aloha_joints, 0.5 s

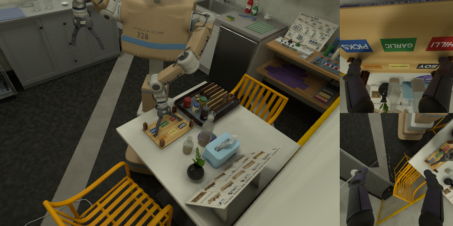R joints 157 29 -132 107 -73 52 65, 337 -280 1406, 0 0 -100, 0 100 0, 126, tips 0 -74 146, 0 74 147. L joints 75 -7 -127 69 -68 -24 135, 410 162 965, 31 31 -90, -76 65 -4, 126, tips 0 97 131, 0 -88 139. Torso joints 747. Base. Camera 1228 248 1947, -69 -7 -72, -17 98 6
[1.301, -0.120, -2.213, 1.213, -1.194, -0.424, 2.349, 1.00, 0.000, 0.097, 0.131, 0.000, -0.088, 0.139, 2.739, 0.498, -2.298, 1.872, -1.271, 0.909, 1.135, 1.00, 0.000, -0.074, 0.146, 0.000, 0.074, 0.147, 0.747, 0.000, 0.000, 0.000]

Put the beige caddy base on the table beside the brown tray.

[1.301, -0.120, -2.214, 1.206, -1.191, -0.422, 2.343, 1.00, 0.000, 0.083, 0.139, 0.000, -0.073, 0.146, 2.736, 0.495, -2.300, 1.866, -1.270, 0.910, 1.132, 1.00, 0.000, -0.074, 0.146, 0.000, 0.074, 0.147, 0.747, 0.000, 0.000, 0.000]
